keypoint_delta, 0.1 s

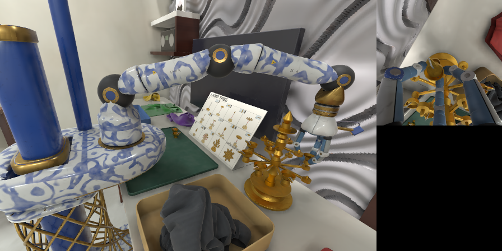R 409 297 475, -1 100 -2, -81 -2 -58, 29, tips 0 -36 147, 13 9 148, -13 9 148. Base. Camera 1255, 1 39 92, 100 -4 0

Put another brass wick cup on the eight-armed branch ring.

R499508500489499492513500508t500520493i485486490m514487491 B500500500
